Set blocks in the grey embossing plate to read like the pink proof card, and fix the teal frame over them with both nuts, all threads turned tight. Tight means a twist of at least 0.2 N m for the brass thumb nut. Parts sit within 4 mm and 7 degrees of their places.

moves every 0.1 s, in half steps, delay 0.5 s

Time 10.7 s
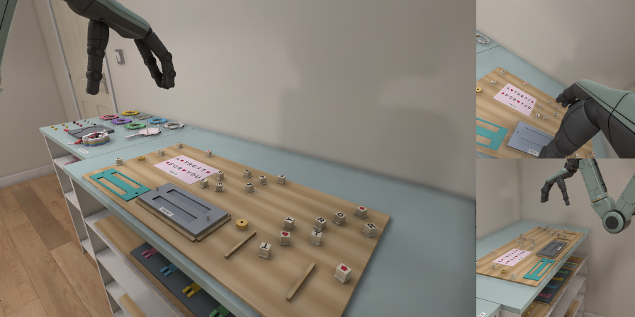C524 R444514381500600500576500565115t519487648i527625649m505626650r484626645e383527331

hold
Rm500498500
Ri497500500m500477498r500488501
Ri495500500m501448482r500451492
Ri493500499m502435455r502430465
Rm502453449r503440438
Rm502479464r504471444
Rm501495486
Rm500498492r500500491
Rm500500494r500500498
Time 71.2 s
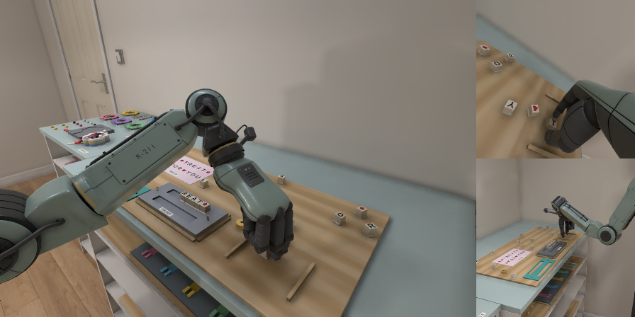C524 R510581338504600496565494424016t519531648i520581651m508552589r487549579e418554315

Rt500504500i501493499
R500502500i501494500
Rt500504500i500496500
Rt500503500i500496500
Rt500503500i500495500
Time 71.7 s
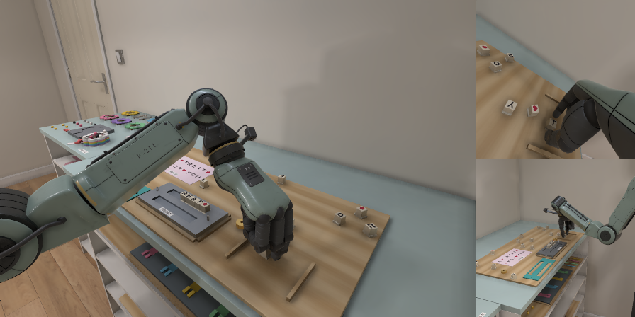C524 R510581338504600496565494425016t519531648i520581651m508552589r487549579e418554315

Rt500504500
Rt500504500i501495500
Rt500499500i500499500
Rt500502499i500496499m500500498r500500499
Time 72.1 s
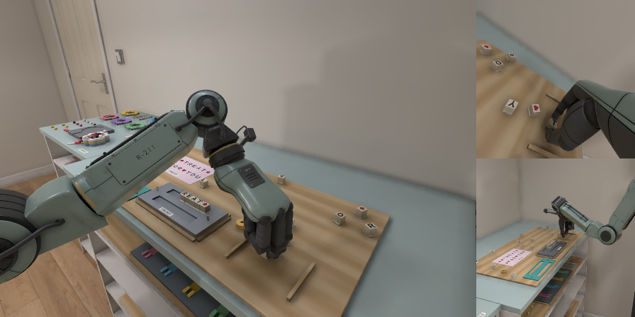C524 R510581338504600496566494425009t519536648i521575650m508552589r487549579e418554315

R500498500m500500497r500500497
R500490500t501505499i501496499m500500496
R500478500m500500497r500500497
R498464502500498500500m500500497
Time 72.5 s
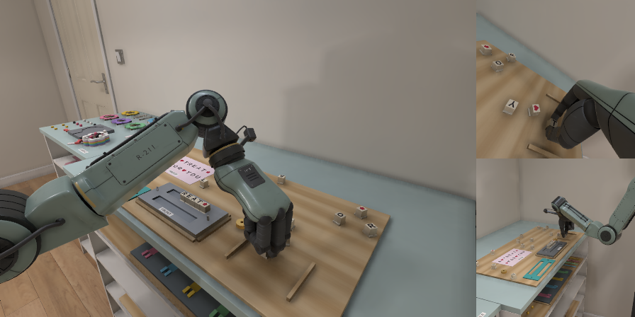C524 R510581338504600496566494425004t520538649i521571651m508552590r487549579e418554315

R492456506500492502500r500501498
R477460521500478502500
R460470538502462502500
R442484556502444504500
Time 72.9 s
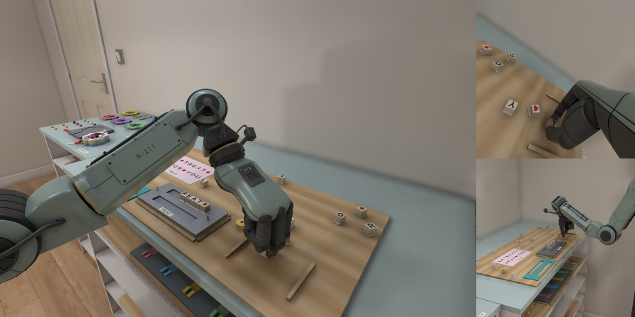C524 R511580338504600496566494425004t520538648i522570650m508552586r487549577e418554315

R427496565502432506500
R423500571502426506500
R421500575502424508500
R421502577502424508500
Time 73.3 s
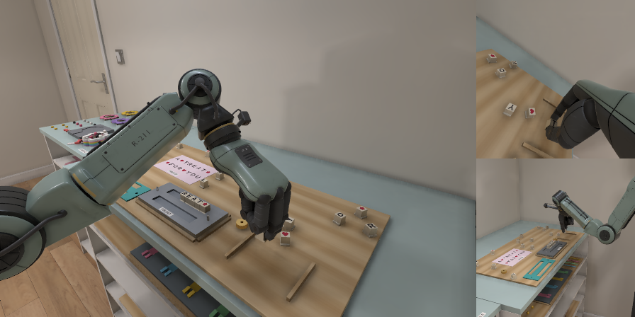C524 R507571342504600497575495434004t520538648i522570650m508553584r487550575e416555315

R423502577502426508500
R421500577500424508500
R423500575500426508500
R431504567500434508500
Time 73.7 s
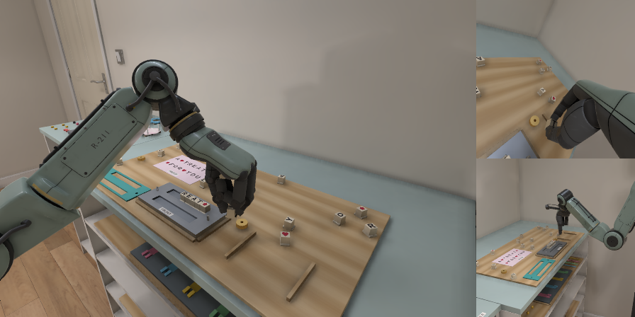C524 R491570356501600498598499481004t520538648i522570650m508552584r487550574e405559311

R442508556500444506500
R462520539500462504500
R479528521500480504500
R492526508500492504500
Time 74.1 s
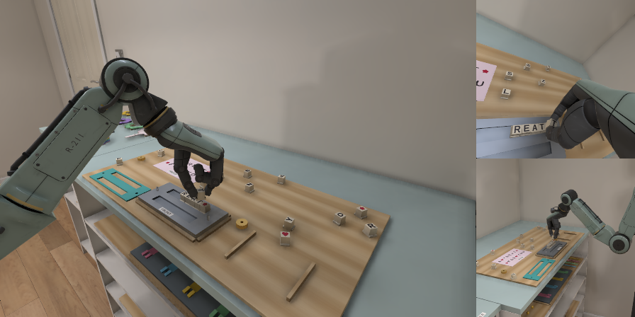C524 R473570373497600496592504538004t520538648i522570650m508552584r487550574e400560309

R498518502502498502500
R500510500
hold
hold
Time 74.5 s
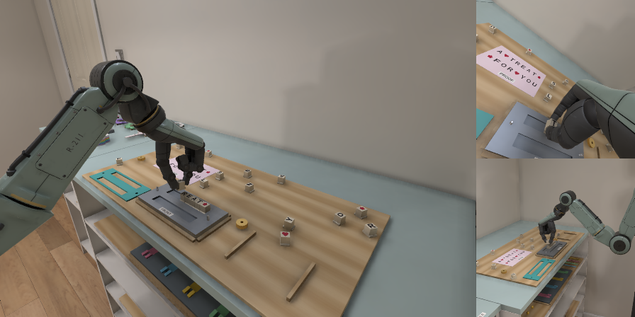C524 R462573384496600493573508568004t520538648i522570650m508552584r487550574e399561310

R502504498502502498500
R504508496502504496500
R506506498
R506504502502500498500
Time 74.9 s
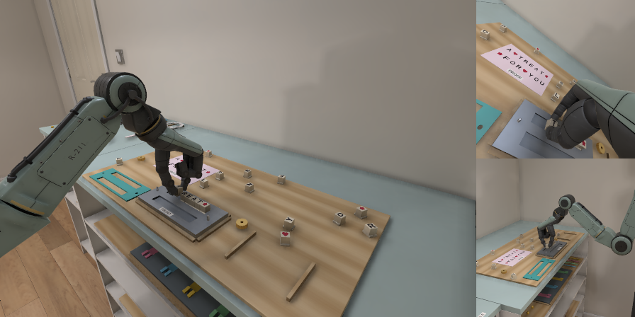C524 R462576385495600493571508570004t520538648i522570650m508552584r487550574e398561309

R504504500504500494500
R498504496508500492500
R498504494508500492500
R498504494508500494500
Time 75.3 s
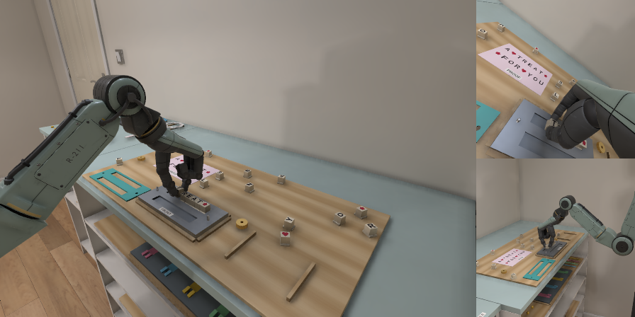C524 R462577384496600495573507568004t520538648i522570650m508552584r487550574e397561307

hold
hold
hold
Rt500503499i500497499
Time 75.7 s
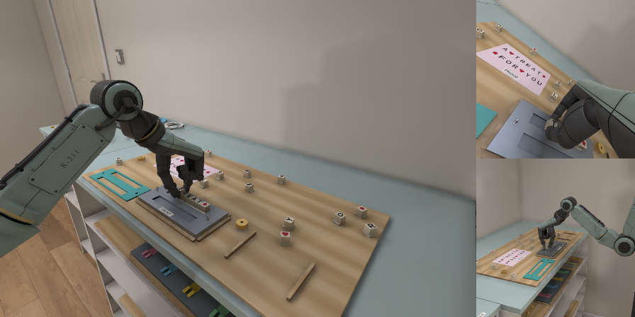C524 R463578384500600499573501569004t520538649i522569650m508552584r487550574e394562304

Rt500501500i500499500
Rt500499500i500501500
hold
Rt500499500i500501500
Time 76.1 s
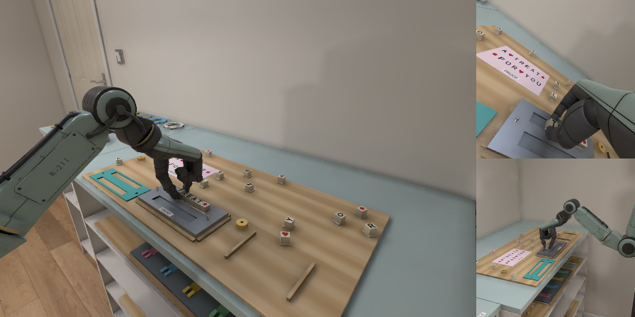C524 R463578384502600502573497569004t520538649i522569650m508552584r487550574e393563302

Rt500499500i500501500
Rt500497500i499503500
Rt500496500i499504500
Rt500497500i499506500m500500502r500499502
Rt500499500m500500503r500499503
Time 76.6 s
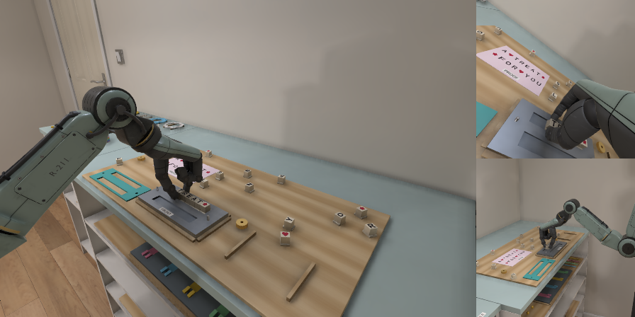C524 R463578384502600502573497569006t520537649i522571651m508552584r487550574e393563302

Rt500502500m500499504r500499504
Rm500500503
R500498500t500501500i500502500m500500502r500500502
R500488500t500499500
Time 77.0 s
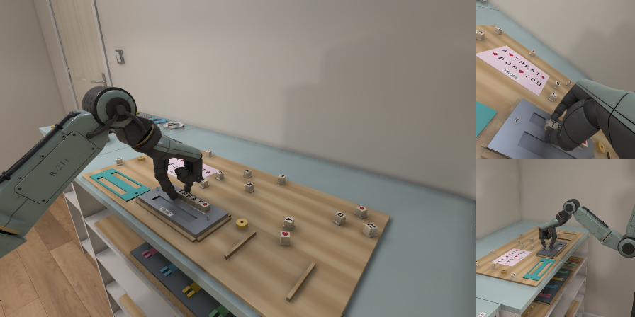C524 R463578384502600502573497569011t520533649i521574650m508552584r487549575e393563302

R504476496m500500501
R519472487500494500500
R537472477500488498500
R562482460500482500500
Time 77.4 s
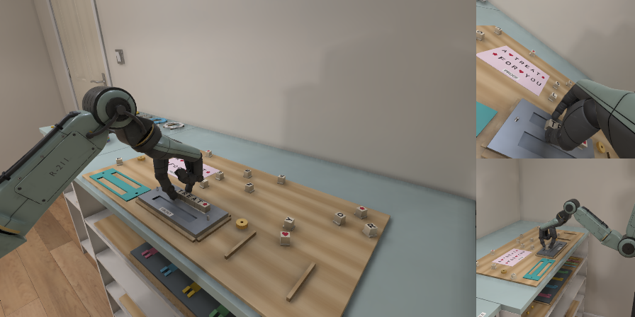C524 R463578384502600502573497569011t520535649i521578651m508552588r487548579e393563302

R580494445500476500500
R592500440502474500500
R597502436502472500500
R601500432502470498500
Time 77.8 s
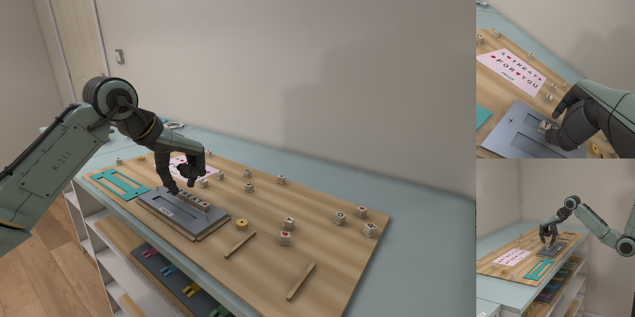C524 R467572381503600502569497572013t520533649i521579650m508552589r487549579e396562304

R605498430500468498500
R607500430500468498500
R607500430502470500500
R594504438502472500500
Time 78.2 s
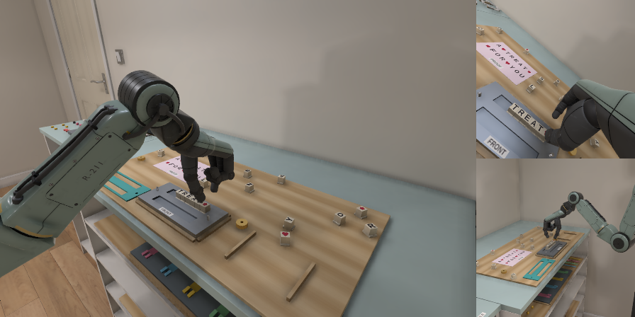C524 R486572368502600503553496584013t520533649i521579650m508552589r487549579e408560304

R576512449500478498500
R549518468500486498500
R523516485500494498500
R506510496498498498500
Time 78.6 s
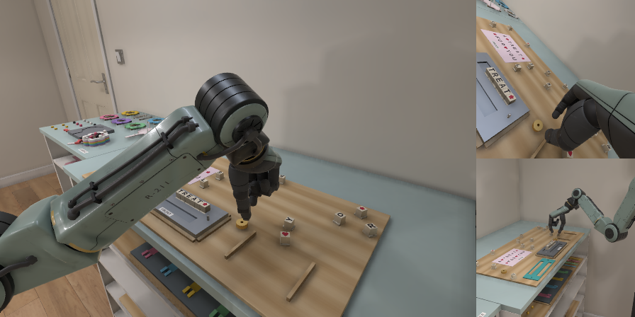C524 R510572353501600505531495595013t520533649i521579650m508552589r487549579e429552301

R500506500
hold
hold
hold
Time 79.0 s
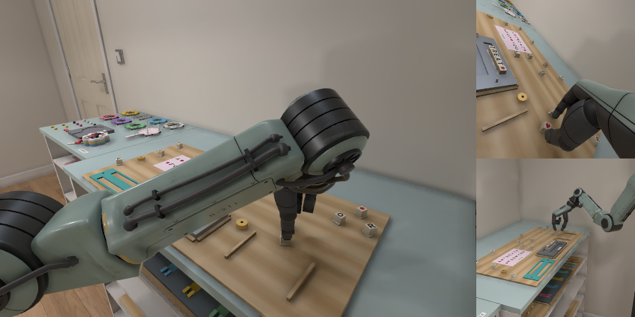C524 R522575345501600507519493598013t520533649i521579650m508552589r487549579e440546299

R496508504
R494518508
R494522506
R496518504
R498512502
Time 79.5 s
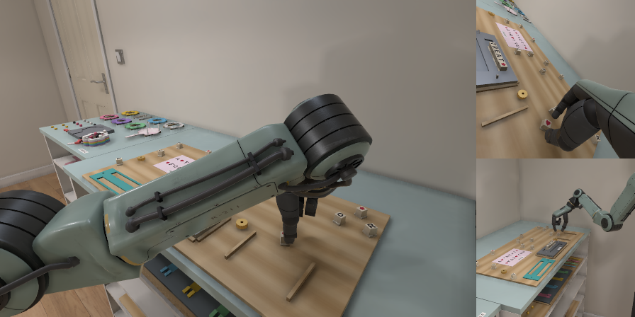C524 R522576345501600506519494598013t520533649i521579650m508552589r487549579e440546299

R500506500t500502500i500497500
Rt500506500i500494500
Ri500494500
R500500500t500505500i501493500
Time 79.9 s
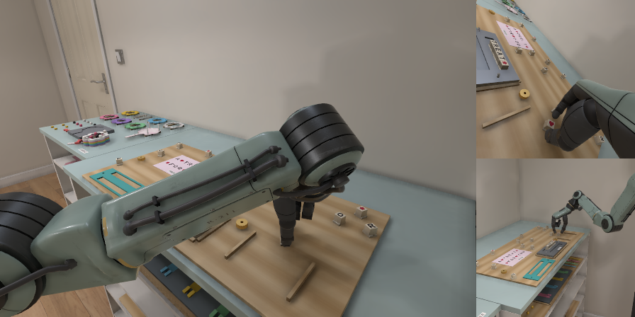C524 R521580346501600505519494598013t520533649i521579650m508552589r487549579e438547299

Rt500504500i501493500
Rt500502500i501495500
Rt500503499i500496498m500500499r500500499
Rm500500497r500500497
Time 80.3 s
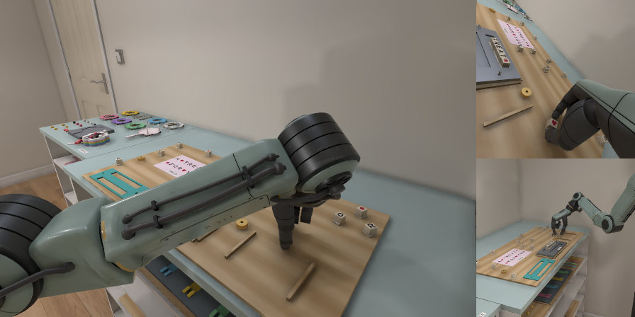C524 R521581346501600506519494598008t520537649i521575651m508552589r487549579e437547299

R500500500m500500496
R500490500r500500497
R500476500
R496462502m500500498
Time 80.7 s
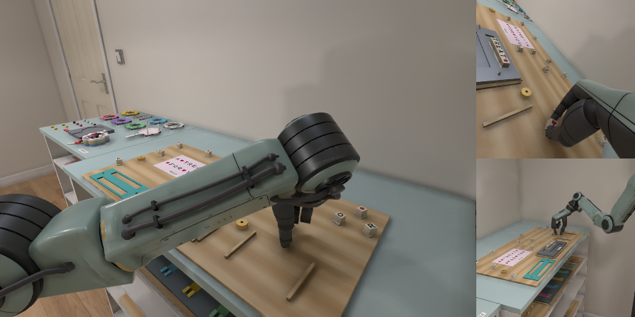C524 R521581346501600506519494598003t520539649i522571651m508552589r487549579e437547299

R488456508500504500500
R467462523498510502500
R444474538496514502500
R424486553496520502500r499501499
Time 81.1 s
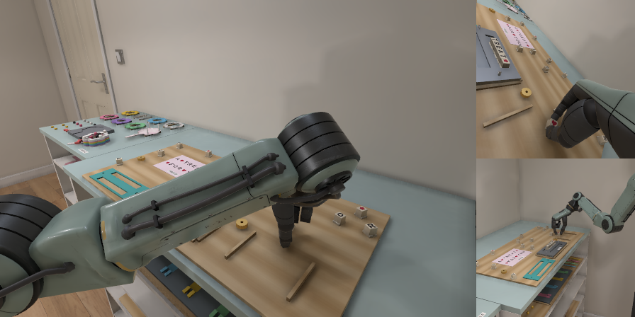C524 R521579346501600506519494598003t520539649i521571650m508552586r487549576e438547299

R408496562494526502500
R401500566494528502500
R401500566494526502500
R401502566494526504500
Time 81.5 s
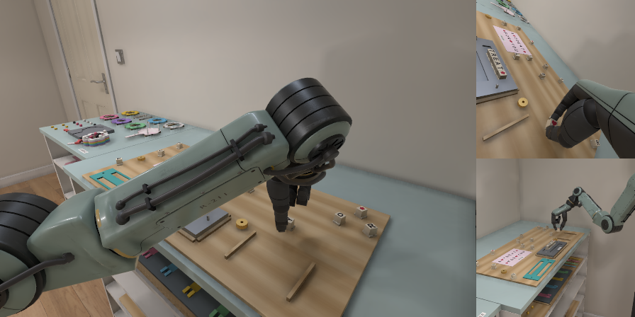C524 R516571349501600504524495597003t520539649i521571650m508552584r487549575e434549301

R401502566496526504500
R401500566496526504500
R403500566496526504500
R414502559496524506500
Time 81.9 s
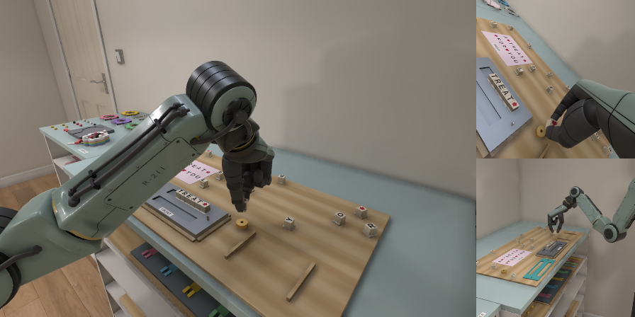C524 R495570363501600500543500590003t520539649i521571650m508552584r486550574e416557306

R426508549496520506500
R451518534498514504500
R473528517500506502500
R490526506
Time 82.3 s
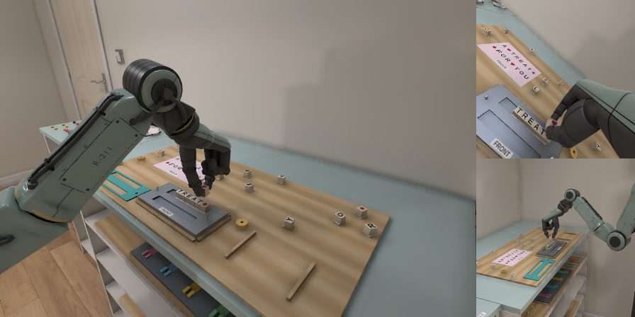C524 R473570378498600496560505579003t520539649i521571650m508552584r486550574e403560309

R498518502500500500500
hold
hold
hold
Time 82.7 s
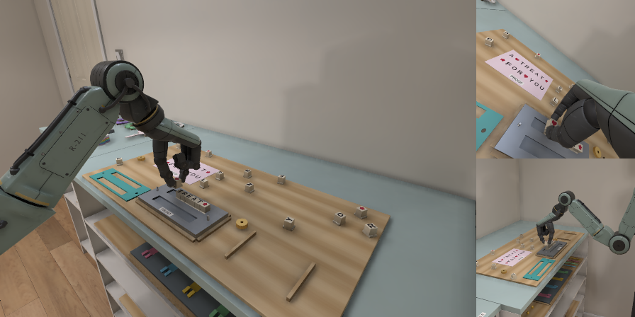C524 R459573387495600493571508570003t520539649i521571650m508552584r486550574e398561310

R502504500498502504500
R504508500496504506500
R506506500496502504500
R506504502
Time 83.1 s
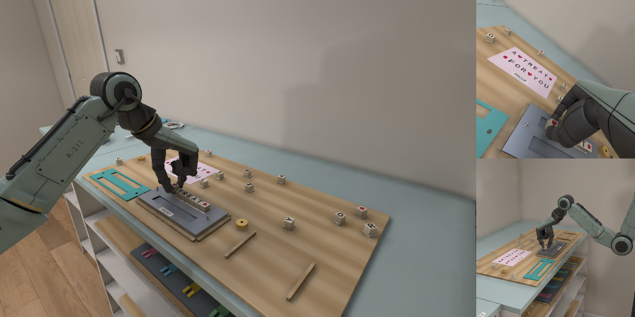C524 R458576388495600493571508570003t520539649i521571650m508552584r486550574e397561309

R504504500504500496500
R500502496508500492500
R498502492508500492500
R498502494506500494500
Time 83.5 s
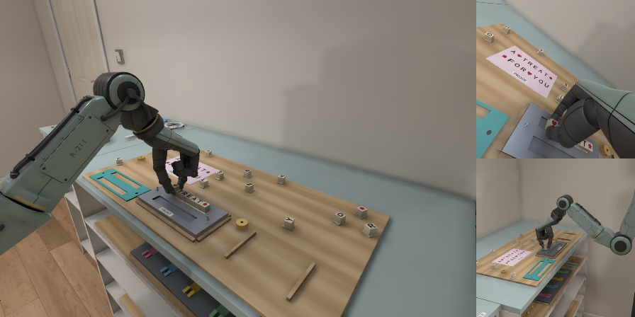C524 R459577388492599492572512569003t520539649i521571650m508552584r486550574e399560311

R500502498504500496500
Rt501504499i500498500
hold
R500500498
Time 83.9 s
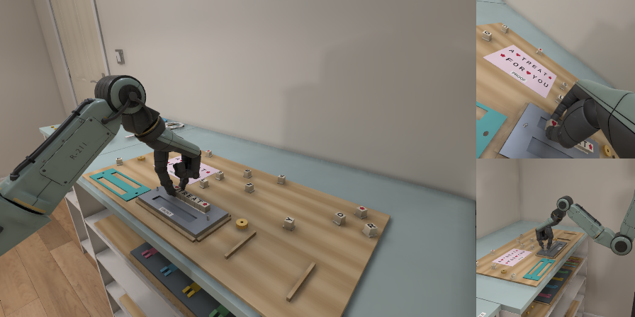C524 R459578387495600495572507569004t519538649i521570650m508552584r486550574e396561308

hold
hold
Rt500502500i500499500
Rt500499500i500499500
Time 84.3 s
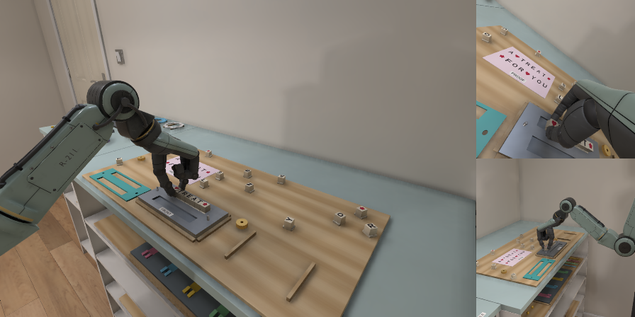C524 R459578387498600497572504569004t520539649i521571650m508552584r486550574e395562306

Ri500501500
Rt500499500
Rt500499500i500502500
Rt500498500
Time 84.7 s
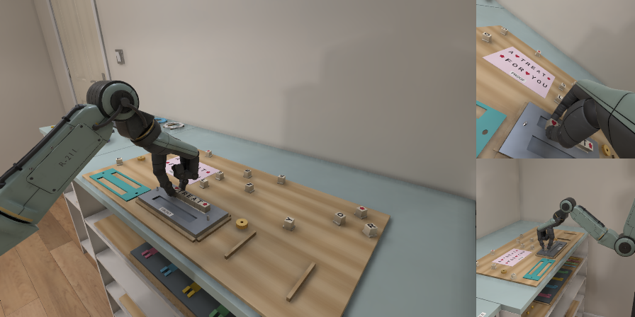C524 R459578387498600497572504569004t520539649i521571651m508552584r486550574e395562306

Rt500495500i499506500
Rt500497500m500500503r500499503
Rt500499500r500499504
Rr500499504
R500494500t500499500i500502499m500500503
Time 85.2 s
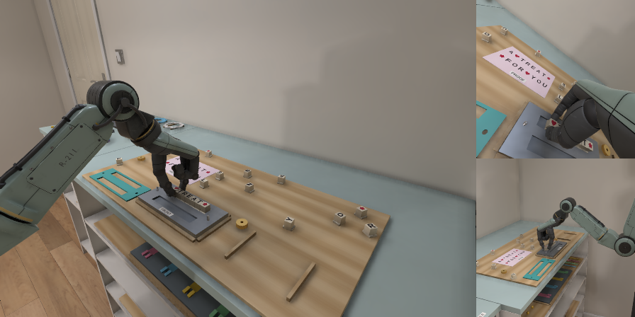C524 R460578387498600497572504569006t520537649i521572651m508552584r486550574e395562306

R500482500i500502499
R512474504502506500500r500500501
R530470509504518500500
R557476514504534502500
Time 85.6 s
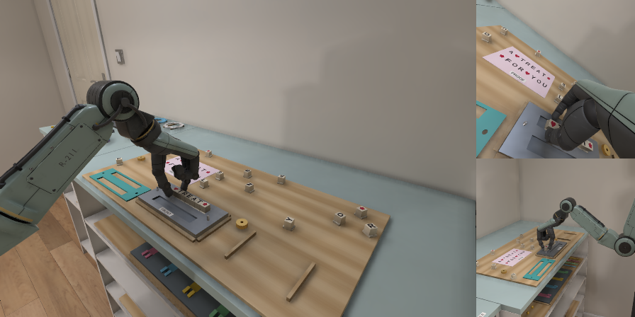C524 R460578387498600497572504569012t520534649i521577651m508552587r486549577e395562306

R589488521508552502500
R611498528510564500500
R621500531512570498500
R619500531512570496500
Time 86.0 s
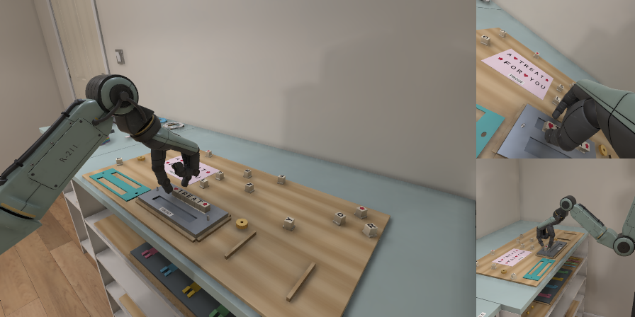C524 R461574387497600498575503567013t520533649i521579650m508552589r486548579e398561309

R613500530510566494500
R605500528508562494500
R591500524508556492500
R579500521508550492500
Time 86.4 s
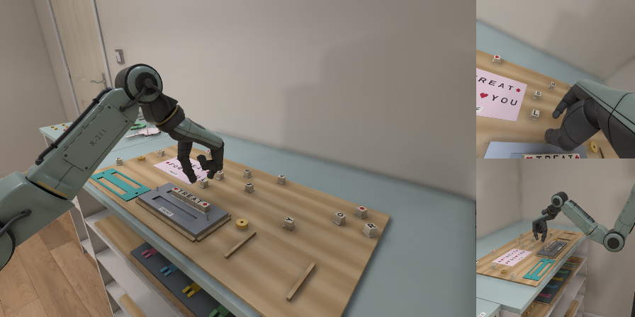C524 R482572393496600506595502531013t520533649i521579650m508552589r486548579e409555321

R573500521506546492500
R565506521504540494500
R557516518504534494500
R540518512502524494500
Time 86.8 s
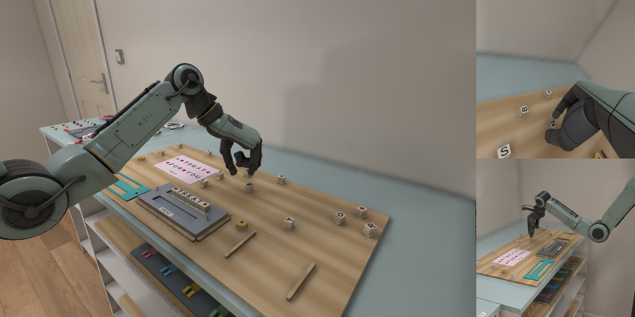C524 R507572399503599514598499482013t520533649i521579650m508552589r486548579e422545334

R518516505500512496500
R504512502
hold
hold
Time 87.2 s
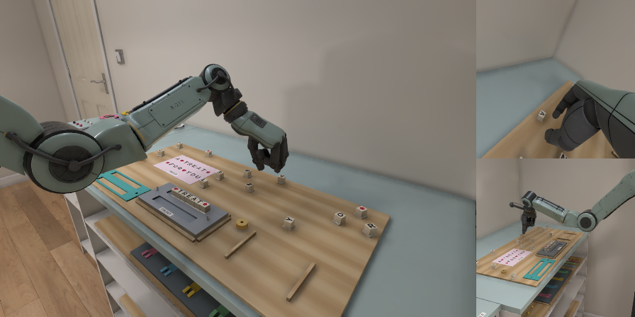C524 R523573404512598515587497451013t520533649i521579650m508552589r486548579e431533345

hold
R506510504
R510520506502500500500
R510522504
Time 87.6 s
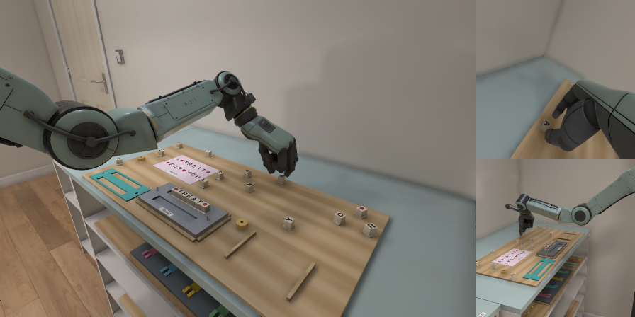C524 R527576405515598514582496444013t520533649i521579650m508552589r486548579e433530347

R508518502
R504512502
R500506500t500502500
Rt500506500i500497501
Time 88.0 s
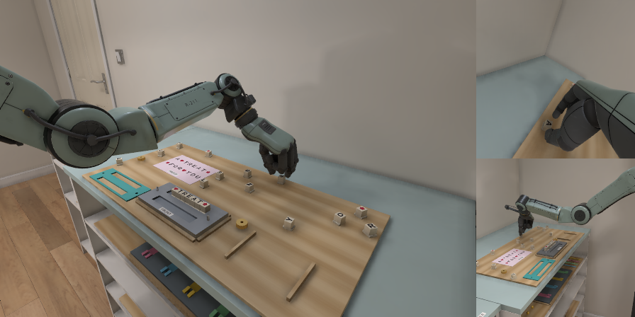C524 R528578406515598515582496444013t520533649i521579650m508552589r486548579e434529347

R500500500
Rt500505500i500496500
R500500500t500505500i501494500
Ri501493500
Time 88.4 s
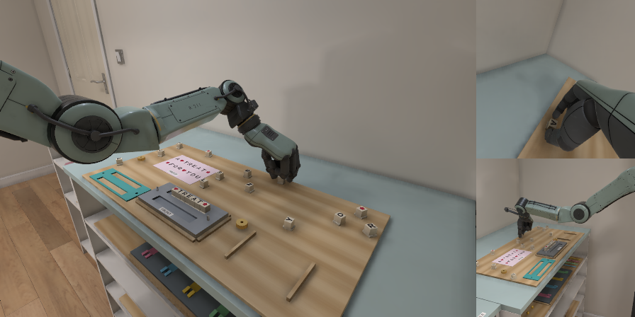C524 R529581406515598515582496444013t520533649i521579650m508552589r486548579e435528348

Rt499500500i500498500
Rt500503498i500497498m500500499r500500499
Rm500500497r500501497
R500496500500498500500t501507499i501495499m500500496r501500497
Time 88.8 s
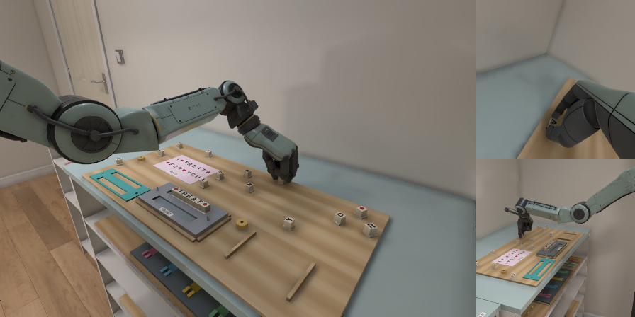C524 R529581406515598515582496444005t520540649i521575650m508552589r486548579e435528348

R500492500500494500500r500500497
R500492498500482500500
R502496498500468500500t500505499m500500498r500501498
R504500498500452500500
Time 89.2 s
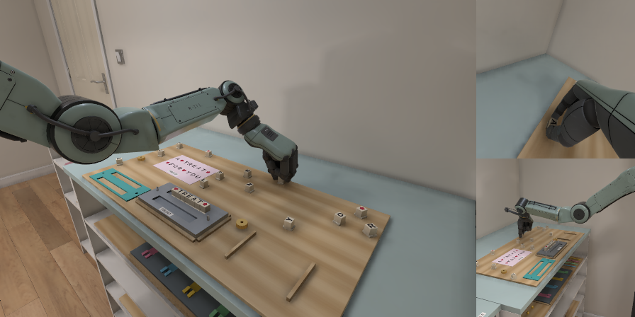C524 R529581406515598515582496444004t520540648i521574650m508553588r486549578e435528348

R504500498500440500500
R502500498500436500500
R502498498502436500500
R504498500502438500500
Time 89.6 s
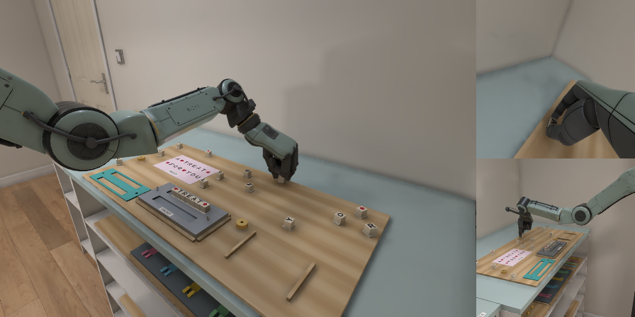C524 R529580406513598517590496456003t520541649i521574651m508552585r486549575e433532344

R504500500502440500500
R504500500502440500500
R504500500502440500500
R504498500502442500500
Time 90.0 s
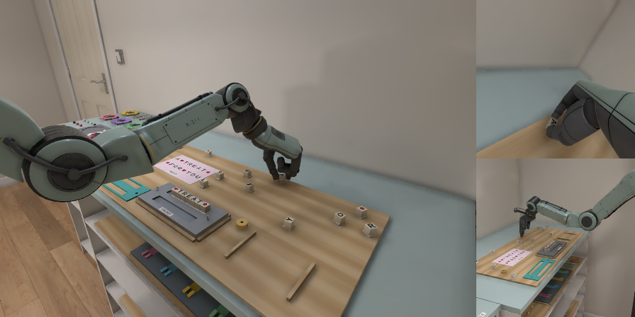C524 R529580406503598520600496502003t519541649i521574651m508553584r487550574e433539334

R504498500502442500500
R504498502502440502500
R504500502500442502500
R502502500500458500500
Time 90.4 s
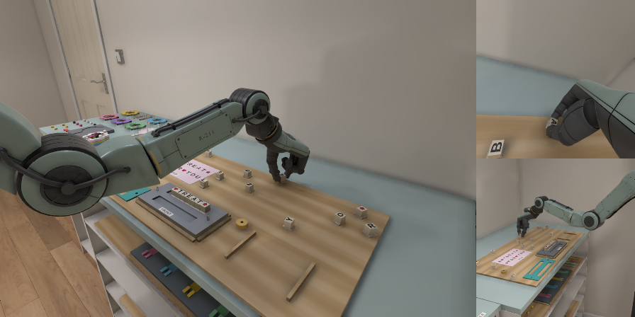C524 R529580407494598520589496546003t519541649i521574651m508553584r487550574e438538329

R500502500502476502500t501505499
R500504500502490502500
R500506500t501504499i500496499
R500504500500500500500t500501500i500499500
